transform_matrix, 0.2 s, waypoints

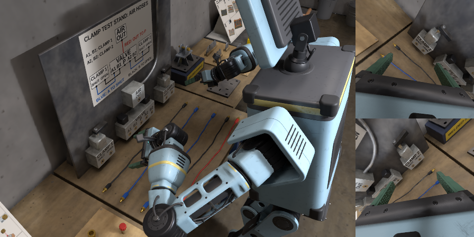R 475 -228 209, 76 -5 -64, -36 -86 -36, 110. L 471 263 197, 74 13 -66, 42 -85 31, 110. Base. Camera -71 878 1082, 38 -64 -67, -86 -51 1
right matrix: 0.537 -0.360 0.763 0.475 -0.507 -0.860 -0.049 -0.228 0.674 -0.360 -0.645 0.209; gripper: 0.110
left matrix: 0.521 0.418 0.744 0.471 0.505 -0.854 0.126 0.263 0.688 0.310 -0.656 0.197; gripper: 0.110
base: 0.000 0.000 0.000

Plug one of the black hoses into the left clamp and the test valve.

right matrix: 0.545 -0.488 0.681 0.465 -0.522 -0.834 -0.179 -0.236 0.656 -0.258 -0.710 0.197
left matrix: 0.531 0.531 0.661 0.463 0.523 -0.819 0.238 0.266 0.667 0.219 -0.712 0.189
